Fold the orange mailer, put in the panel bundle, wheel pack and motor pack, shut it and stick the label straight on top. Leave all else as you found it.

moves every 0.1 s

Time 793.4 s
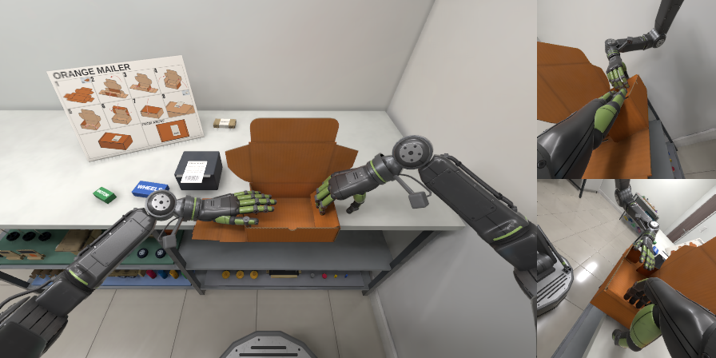C547 R545620334498600506400498499054t515514624i521584625m504582625r487581621l473583609e613589276 L484634328554584497418552476030t555396575i527357597m504347602r483355597l460378586e398611264 E500547

R496511508502500500500t500504500m500502500r500495500l500495500
R495511508502500499500t500503500r500495500l500495500
R495511508502501499500t500503500r500501500l500495500
R496511508502501500500t500503500l500495500
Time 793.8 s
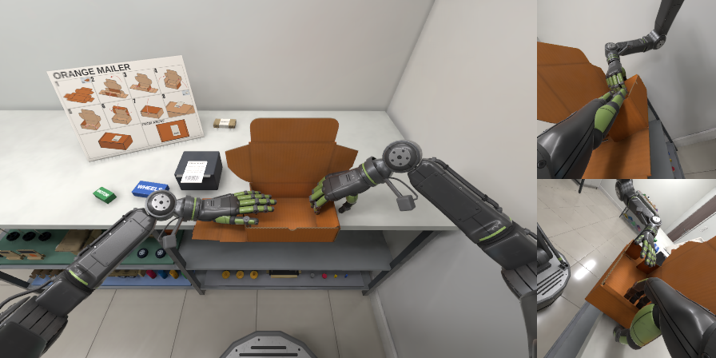C547 R543625337498600509400499499051t515518624i521584625m504584625r488578621l473576609e610591278 L484634328554584498418552476029t555396574i527357597m504347602r483355597l460378586e398611264 E500547

R498510508502500501500t500503500l500495500 Lt500501501
R499509508503500502500t500503500l500495500 Ll500508508
R500506507503500503500t500503500l500495500
R501504506502501504500l500501500 Lt499500502
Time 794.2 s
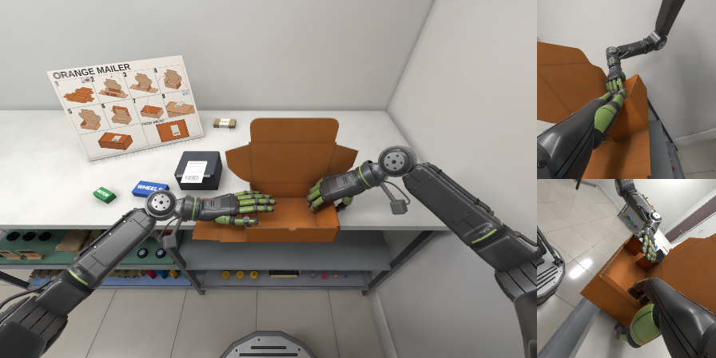C547 R542628341495599513400495499048t515521624i521584625m504584625r487580621l473571609e609593277 L484634328554584498418552476029t555396574i527357597m504347602r483355597l460378585e398611264 E500547

R502502505501501505500t500502500l499501500
R502500504501500506500t500506499i500495500m500498500r500499500l499509500
R502499502500500507500t501520495i500487499m500493499r500497500l499507500 Lt500501501
R502499501500500507500t503532488i499480497m500489498r500495500 Ll501507508
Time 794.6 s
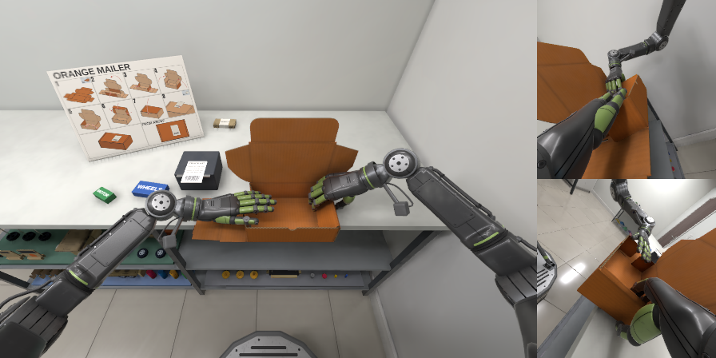C547 R543629342487598514401486499035t516530623i521580625m504581625r488579621l473579609e610595275 L484634328554584498418552476029t555396574i527357597m504347602r483355597l460378585e398611264 E500547

R502498501500500504500t504531486i499479496m500490498r500495499l500499500
Rt503527487i500481496m500489498r500495499 Lt499501502
Rt503523490i500485496m500491499r500495500l500498500 Lt501501502
Rt503522490i500484496m500493500l500498500
